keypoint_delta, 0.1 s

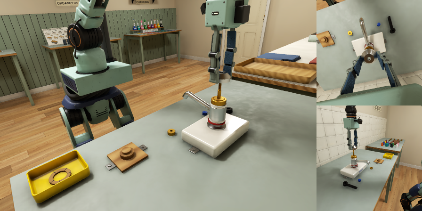R 169 157 509, 1 100 0, 76 0 65, 53. Base. Camera 374, -3 44 90, 100 6 0

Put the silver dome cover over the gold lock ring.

R500511501507500507494500495
